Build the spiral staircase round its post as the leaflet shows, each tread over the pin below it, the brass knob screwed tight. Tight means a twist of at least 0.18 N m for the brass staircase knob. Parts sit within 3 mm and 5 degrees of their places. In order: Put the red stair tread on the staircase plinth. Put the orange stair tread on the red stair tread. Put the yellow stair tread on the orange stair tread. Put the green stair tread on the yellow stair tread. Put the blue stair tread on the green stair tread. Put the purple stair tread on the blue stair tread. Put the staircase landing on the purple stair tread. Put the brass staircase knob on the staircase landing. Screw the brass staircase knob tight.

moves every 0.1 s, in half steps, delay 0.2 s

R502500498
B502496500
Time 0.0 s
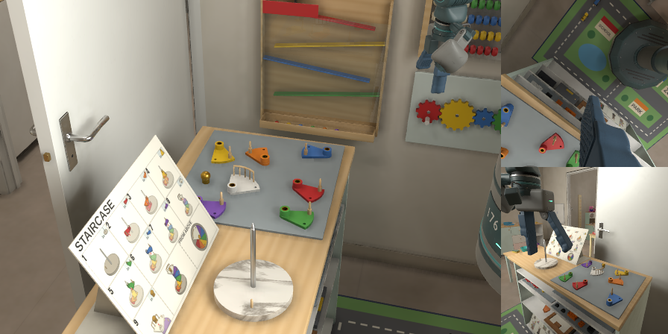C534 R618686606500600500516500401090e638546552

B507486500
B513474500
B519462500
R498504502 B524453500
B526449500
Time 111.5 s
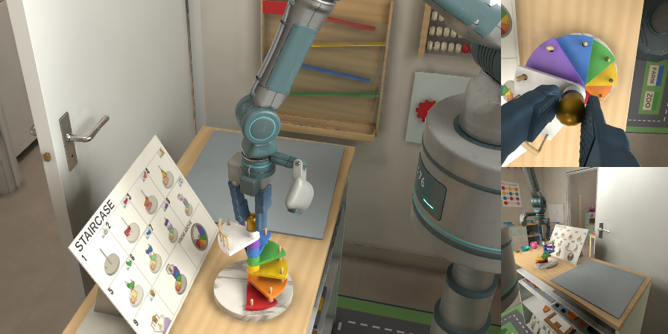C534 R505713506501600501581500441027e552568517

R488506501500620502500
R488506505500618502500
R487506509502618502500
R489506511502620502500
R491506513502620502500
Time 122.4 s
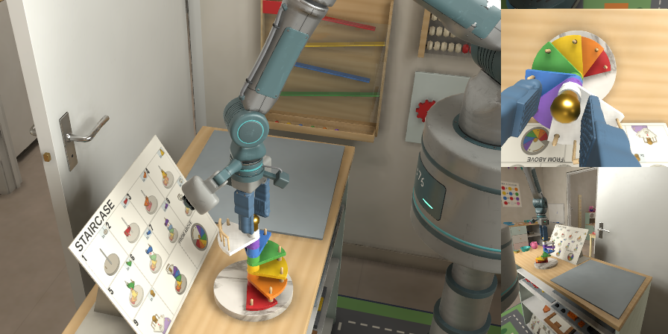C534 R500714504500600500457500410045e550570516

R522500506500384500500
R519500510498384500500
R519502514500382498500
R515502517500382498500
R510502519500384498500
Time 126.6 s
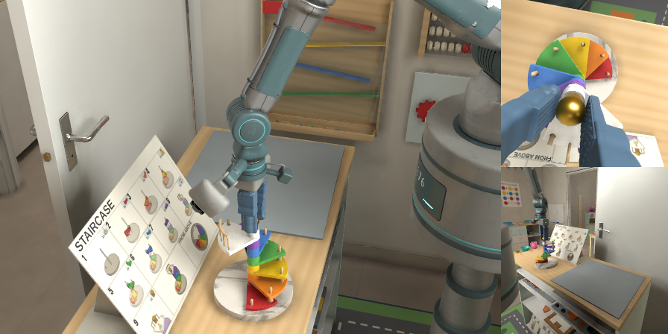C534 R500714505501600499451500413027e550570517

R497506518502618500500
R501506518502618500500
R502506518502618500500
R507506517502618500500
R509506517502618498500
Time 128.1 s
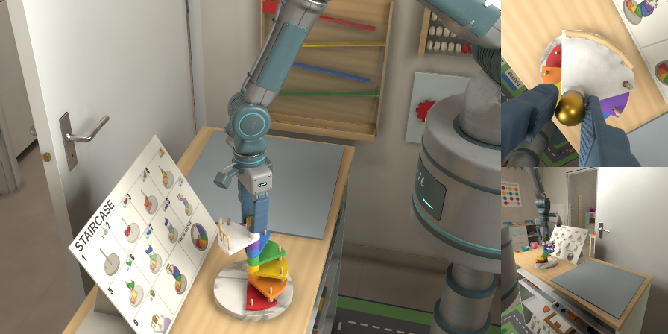C534 R501715512500600500457500590036e550569520

R502500502500496500500
R496498506500476500500
R489494507500452500500
R488496501498426500500
R489500491498406500500
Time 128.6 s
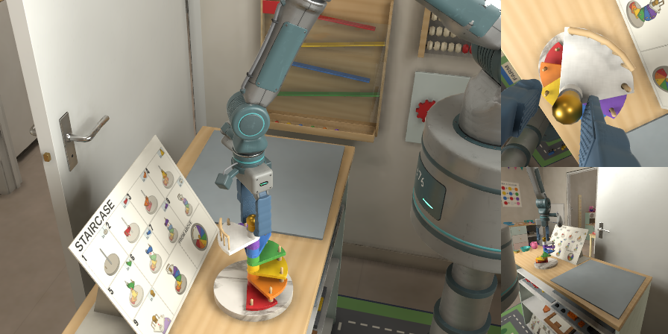C534 R500714513500600500441500581045e549570521

R491502485498398498500
R495502484498396498500
R499502484498396498500
R503502482500396498500
R505502482500398500500
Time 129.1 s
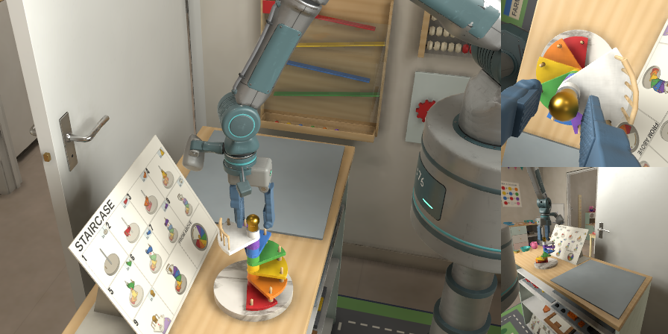C534 R497714509502600500401502510045e548571520

R509502485500398500500
R511502487500396498500
R513502489500396498500
R517502493500398498500
R518500496500398498500
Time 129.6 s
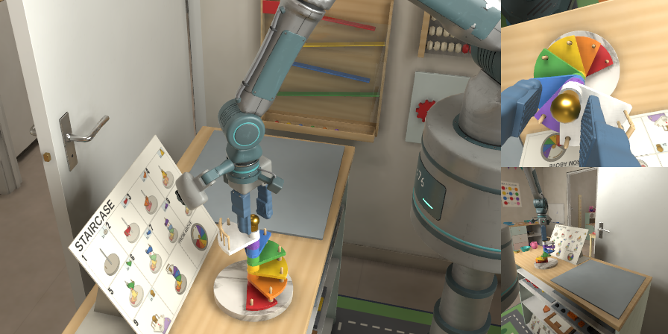C534 R499714505502600504437504422045e549572515

R518502498502398498500
R520502500502398500500
R518502503500398500500
R517500507500396500500
R515502511502396500500
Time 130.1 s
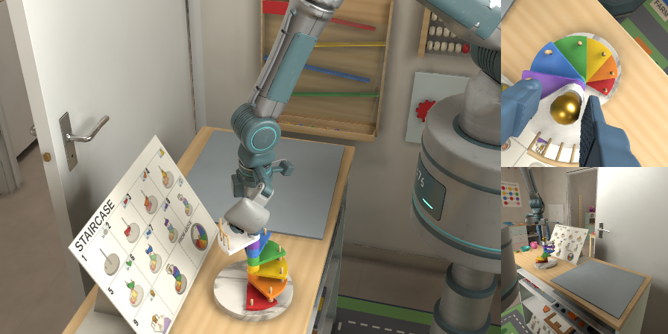C534 R504715504498600506529506405045e551569513

R513502513502398502500
R511502515500398502500
R507502517500400502500
R499502514500416500500
R493504509500438500460
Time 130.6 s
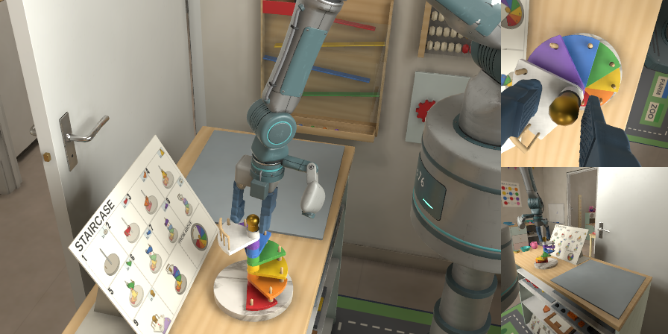C534 R506715507492600502595508471045e553566515

R494504503500466500460
R500502502502488500460
R502500500502498500460
R502500500500502500473
hold
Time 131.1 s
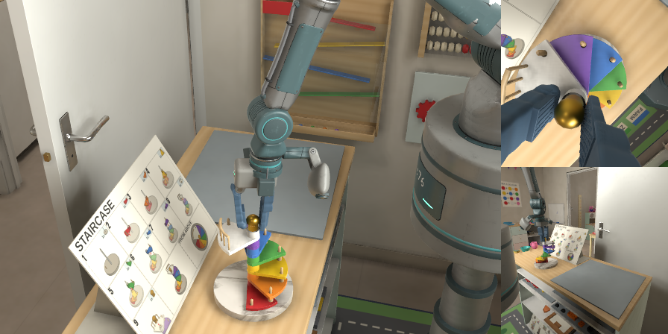C534 R505715509492600499599508510027e552567518

hold
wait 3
R502502496500542502500
R501504492500584502500
R499504490500602500500
R495504492500608500500
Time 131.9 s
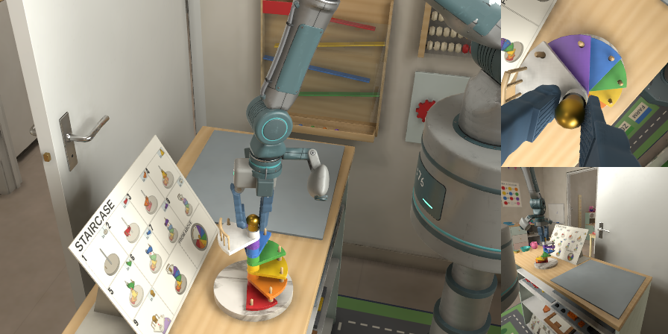C534 R505715509492600500600508497026e552567517

R493504493500612502500
R490504495500614502500
R490504497500616502500
R488504501500616502500
R488504505500616502500
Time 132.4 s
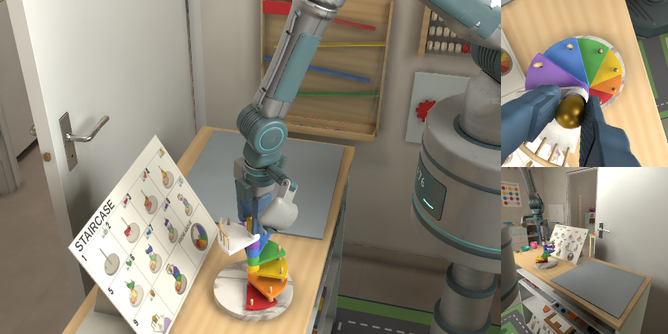C534 R504715506497600508550508414026e551569513

R489504507502616502500
R491504507502586502500
R497504508502540502500
hold
hold
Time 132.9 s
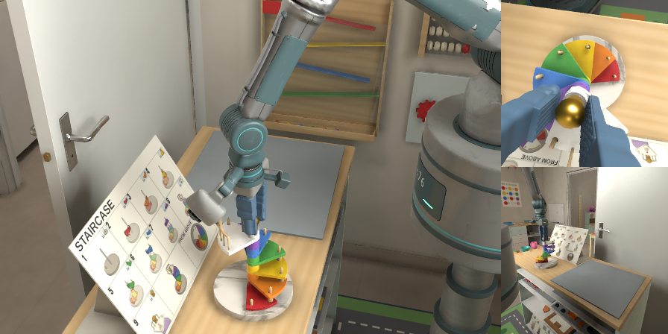C534 R501715506505600507455509411026e549572514

R502504504500506500500
R500508506500522500500
R499512508500540500500
R499514508500548502500
R501508510502548500500
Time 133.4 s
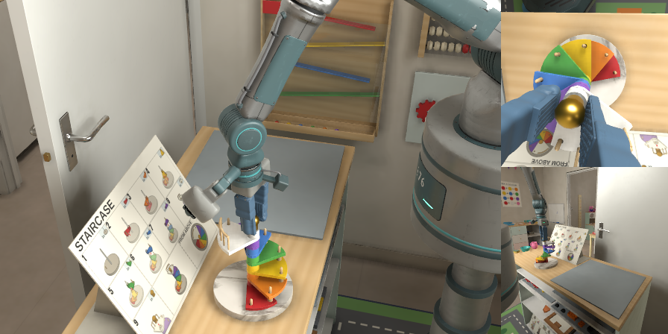C534 R500716506505600507443509418026e548573514

R501508510502548498500
R501508510502544498500
R503508508502528498500
hold
hold
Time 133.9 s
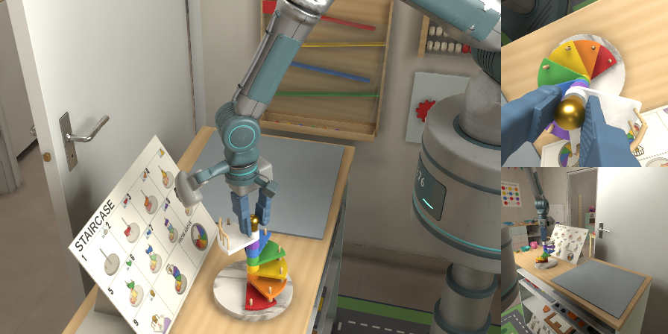C534 R500716507507600503416507446025e547574516

R503508508502522498500
R503508508502540498500
R503508510502548498500
R503508510502546498500
R505508508502530498500
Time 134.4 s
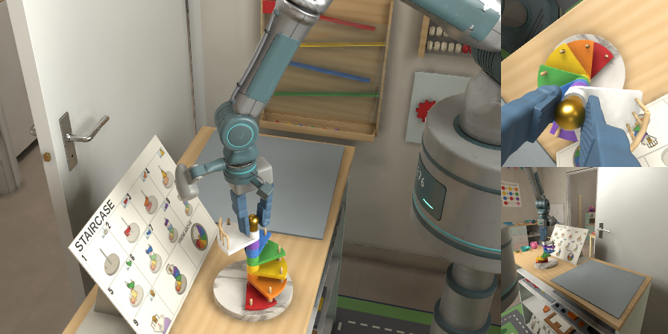C534 R499716507507600502408507462025e547574517

hold
hold
R505508508502520496500
R505508510502540496500
R505508510500548494500
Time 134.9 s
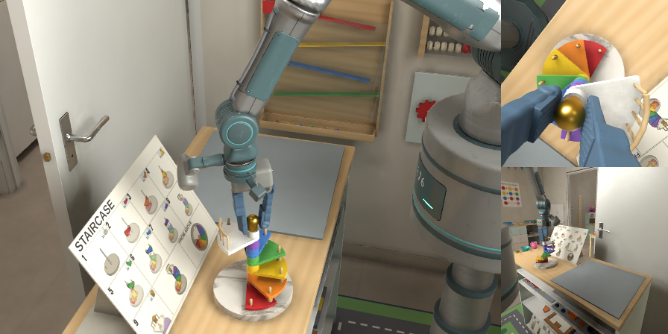C534 R499716508507600501402507482025e547574518

R507508511500546496500
R507508509502530498500
R507508507
hold
hold
